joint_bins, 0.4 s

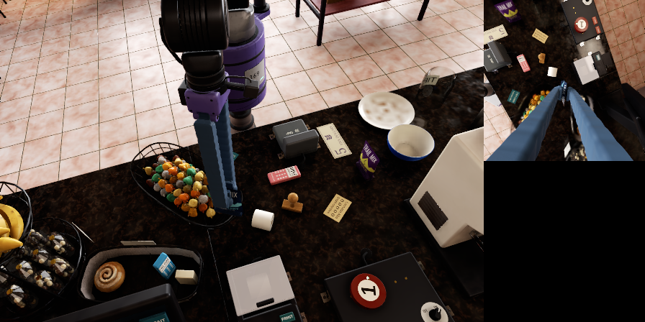R joints 45 36 73 -2 65 -74, 608 -600 1192, 5 -9 -99, 49 -86 10, 13. Torso joints 249. Camera 957 -818 1847, -46 38 -80, 72 69 -9

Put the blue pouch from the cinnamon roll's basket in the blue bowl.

105 114 154 126 117 153 12 128
